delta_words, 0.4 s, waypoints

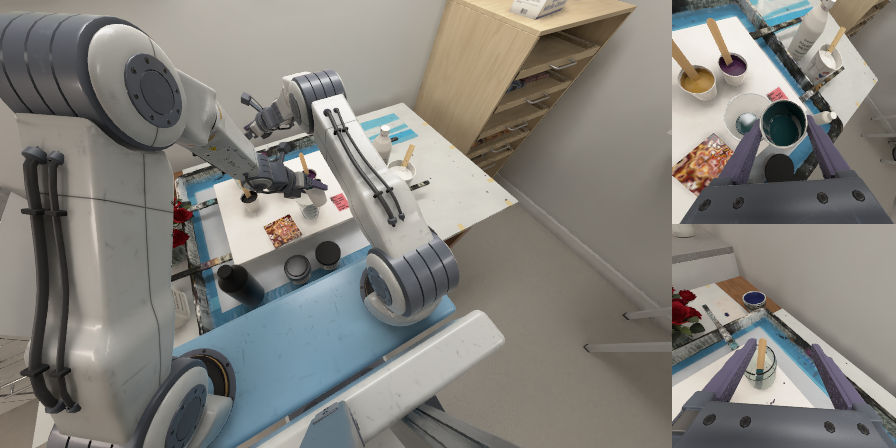R -341 512 692, -80 54 27, 32 0 95, 80. L -67 535 462, 43 77 47, 90 -41 -16, 59. Camera 814, 0 85 53, 100 0 0

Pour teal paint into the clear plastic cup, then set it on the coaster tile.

R right 0 L left 2 up 3 near 2 tipaway 2 cw 3 tipleft 1 close 1
